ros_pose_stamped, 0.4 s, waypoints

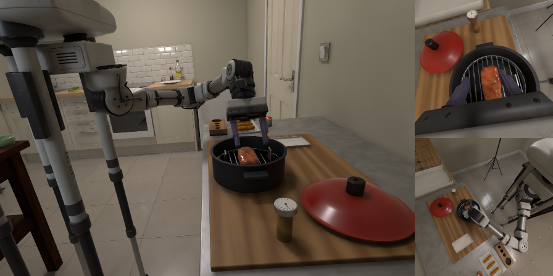R 664 -193 117, 3 -63 -78, -100 -3 -1, 65. Camera 546 -765 345, 0 94 -34, 100 -3 -7
pose: {position: {x: 0.6635, y: -0.1933, z: 0.1173}, orientation: {x: 0.674, y: -0.659, z: 0.243, w: 0.227}}
gripper: {position: 0.0655}

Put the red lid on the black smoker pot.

pose: {position: {x: 0.7356, y: -0.2576, z: 0.1386}, orientation: {x: 0.755, y: -0.561, z: 0.278, w: 0.195}}
gripper: {position: 0.0585}
